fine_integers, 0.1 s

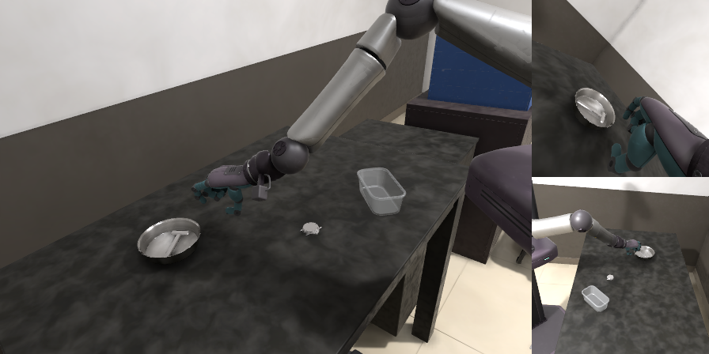R 305 648 99, 19 37 -91, 23 89 41, 31, tips 15 15 108, 16 79 108, 7 43 74, -9 41 66, -21 39 59. Camera -364 513 537, 88 1 -48, -4 -99 -9
30495,64767,9873,3954,29080,6006,3050,1550,1544,10760,1566,7865,10848,653,4323,7417,-948,4061,6626,-2109,3861,5918

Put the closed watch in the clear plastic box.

30565,60297,10101,4482,28327,8720,3086,1555,1536,10746,1528,7871,10834,624,4325,7373,-951,4070,6592,-2085,3863,5918
